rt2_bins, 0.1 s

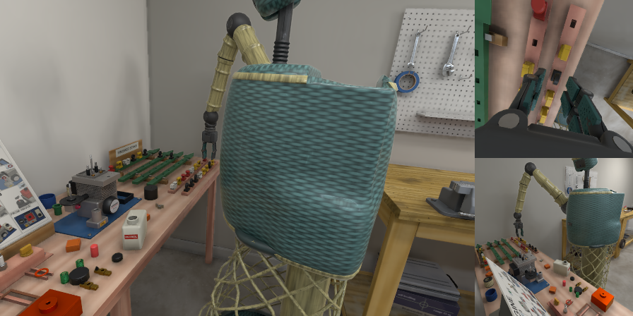R 547 -508 91, 1 0 -100, -98 -21 -1, 40. Base. Camera -151 749 529, 36 -88 -29, -91 -40 7

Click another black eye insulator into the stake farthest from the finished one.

0 127 128 119 128 128 128 163 128 128 128
